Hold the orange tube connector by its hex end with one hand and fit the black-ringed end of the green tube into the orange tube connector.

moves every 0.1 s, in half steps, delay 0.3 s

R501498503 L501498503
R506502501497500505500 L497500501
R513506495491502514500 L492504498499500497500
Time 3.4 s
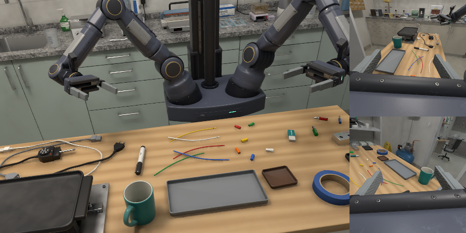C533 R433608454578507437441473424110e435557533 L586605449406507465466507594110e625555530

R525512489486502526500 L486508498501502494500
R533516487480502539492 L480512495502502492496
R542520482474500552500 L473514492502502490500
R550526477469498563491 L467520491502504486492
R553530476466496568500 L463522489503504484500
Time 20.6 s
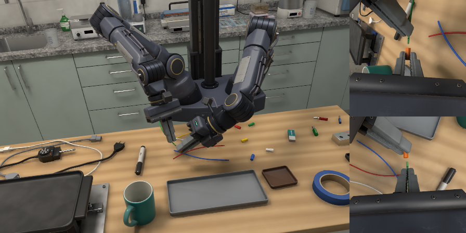C533 R487645435521591464414500449003e432564516 L494646425424565503561570536010e567576489

R506500496500502500500
R503500497
R504498495
R503498497
R503498497
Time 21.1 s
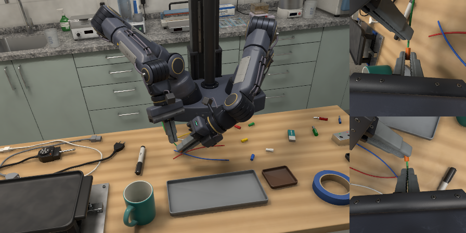C533 R489645434518593467412500453003e434565513 L494646425424565503561570536010e567576489

hold
hold
hold
R503498497
R505498494
R507498490 L500498504
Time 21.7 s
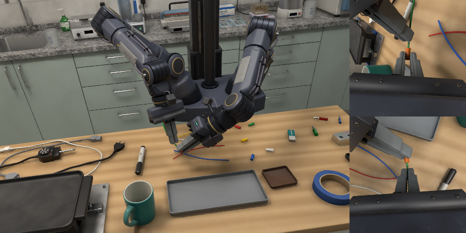C533 R489645433518593467412500453003e434565511 L494646424424565503561570536010e567576489

R507498490
R507498490
R508498488
R508496488
R509496486
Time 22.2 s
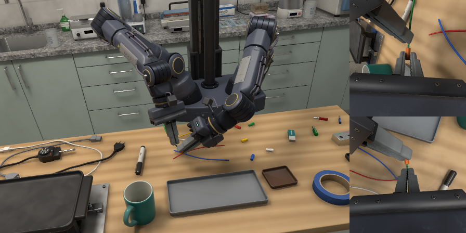C533 R490645432517593468412500453003e434566510 L494646424424565502561570536010e567576489

hold
R505498494
R502498501
R499496506
R496496509
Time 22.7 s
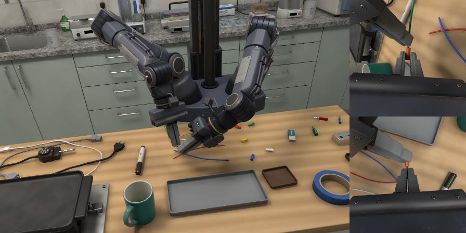C533 R491645430517593468412500453003e435567508 L495646423424565501561570536010e567576489

R498496510
R498498510
R498498508
hold
hold
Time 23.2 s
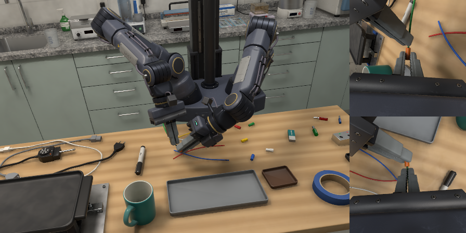C533 R490645431518593467412500453003e435566510 L493646425424565503561570536010e567576489

R502498501 L505498498498498499524
R503498499
hold
hold
L513488501
R500498504 L524476500
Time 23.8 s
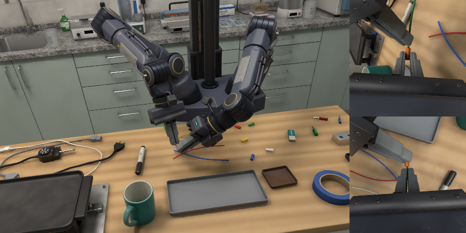C533 R490645431518593467412500453003e434566510 L493646425424565503561570536010e567576489

R489504510498502499500 L540462494
R473514516498506499500 L549452490
R458530520496512498500 L550446482
R452544522495516497500 L546448477
R458554518495516497500 L540454475
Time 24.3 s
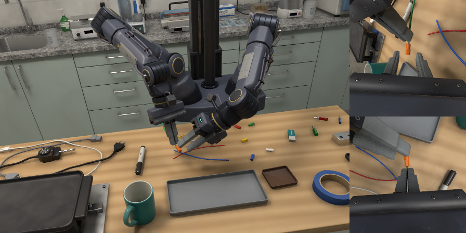C533 R489646432518593466412500453003e434565511 L498642424424565502561570536034e570573490

R472552513496512498500 L531462477
R485546508 L522470481
R493540506499502502500 L515478487
R498530504 L510488493
R500518504
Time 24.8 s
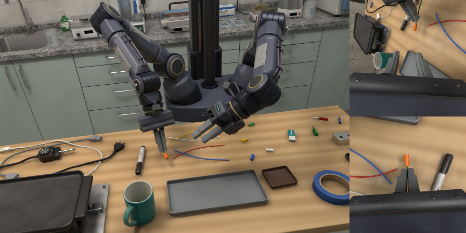C533 R479657436515591461407500464003e432564516 L509630418424565502561570536034e575573490

R501506503
hold
hold
hold
R501498503500500500517
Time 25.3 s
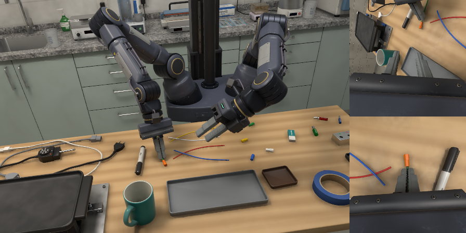C533 R477664437514591461406500465003e432566513 L511627416424565502561570536034e575574489

hold
hold
hold
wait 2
R501496503
R500484504
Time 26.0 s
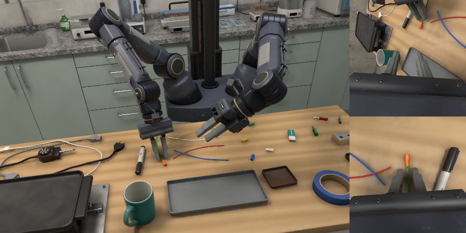C533 R477664437514591461406500465020e432566513 L511627416424565502561570536034e575574489

R500468509
R498448514
R496436518e505476546
R495428520
R495430520e507478552
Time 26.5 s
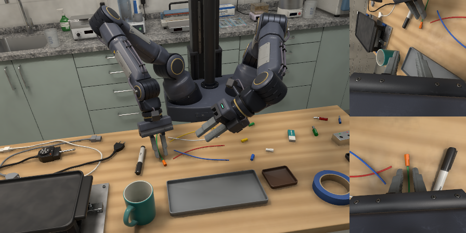C533 R477661437514591461406500465020e432565515 L511627416424565502561570536034e575574489

R496444518e501488540
R496458514e494498528
R498478508e492502512
hold
hold
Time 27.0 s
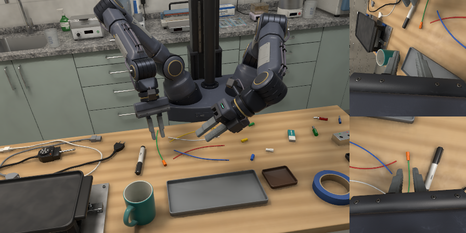C533 R476645442514591461406500465020e435558528 L511627416424565502561570536034e575574489

R502498501
hold
hold
R501498503
hold
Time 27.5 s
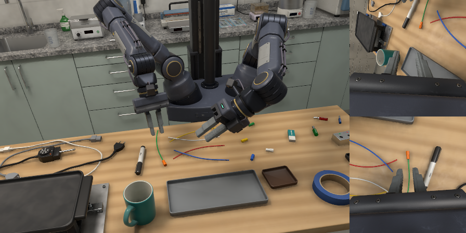C533 R475642443514591461406500465020e434558530 L511627416424565502561570536034e575574489

hold
hold
hold
hold
hold
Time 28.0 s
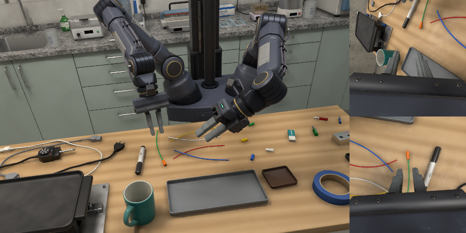C533 R475642443514591461406500465020e434558530 L511627416424565502561570536034e575574489

done
